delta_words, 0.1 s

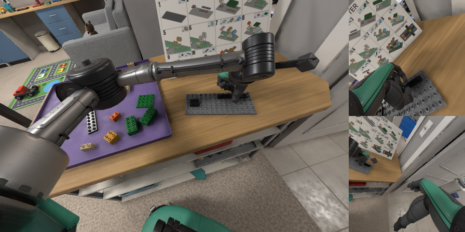R 369 69 32, 0 100 0, 35 0 93, 96, tips 15 -12 123, 21 106 124, 4 106 125, -13 107 122, -28 104 102. L 158 333 323, 0 100 1, -10 1 -100, 7, tips 17 -31 107, 18 -62 108, 7 -44 72, -10 -40 64, -22 -39 58. Base. Camera 347, -10 79 60, 99 13 0

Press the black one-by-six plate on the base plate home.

R right 0 L left 2 up 5 near 1 tipaway 0 close 6t501497500i500505500m500500503r500500502l500500501 B500500500
